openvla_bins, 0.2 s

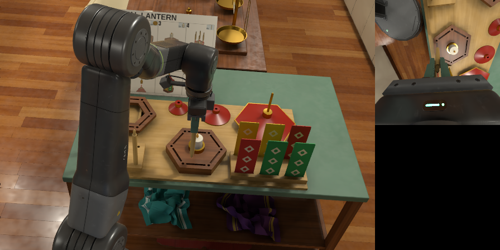R 20 3 1173, -6 70 71, 4 -71 71, 13. Base. Camera 1039, 6 -70 -71

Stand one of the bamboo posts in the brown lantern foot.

159 118 138 128 128 128 1 128 128 128
